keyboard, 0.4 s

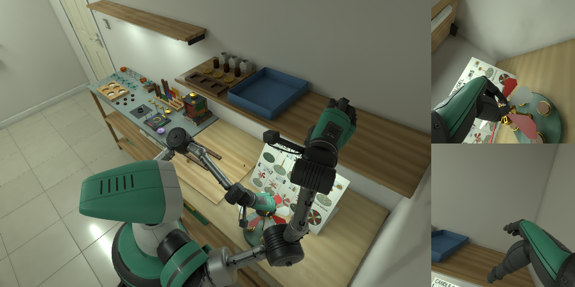R 226 422 481, 18 64 75, 58 -68 45, 96, tips 15 -12 123, 21 106 124, 4 106 125, -13 107 122, -28 104 102. L 125 936 522, 10 98 15, -99 10 0, 0, tips 15 -37 124, 16 -55 126, 7 -44 68, -10 -41 60, -22 -41 55. Base. Camera 1133, -6 70 71, 100 9 0

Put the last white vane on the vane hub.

L> a1 r7 s4 z5 thumb -1 4 0 index -1 -5 0 middle 0 1 3 ring 0 1 3 little 1 1 3
